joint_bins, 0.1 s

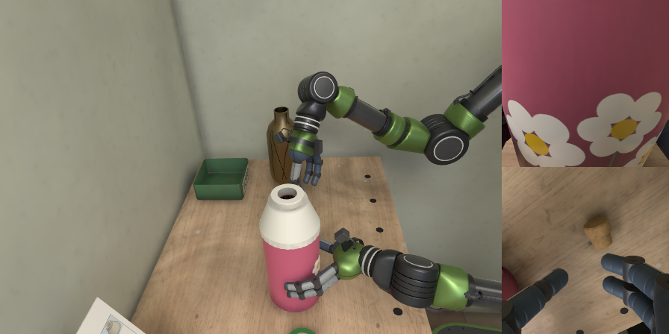R joints -15 35 91 32 -97 139, 634 -11 134, 0 1 -100, -36 -93 0, 30, tips 0 -25 146, 12 23 147, -12 23 147. L joints 4 -9 109 65 -39 33, 630 207 79, 97 16 -19, 16 -99 0, 104, tips 0 59 145, 12 -62 146, -12 -62 147. Torso joints 618. Camera 507 735 686, 28 -79 -54, -96 -26 -11

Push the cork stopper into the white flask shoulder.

131 134 113 134 124 123 147 128 124 128 128 132 128 128 132 128 128 128 128 128 128 128 180 128 128 128 128 128 128 128 128 128 128
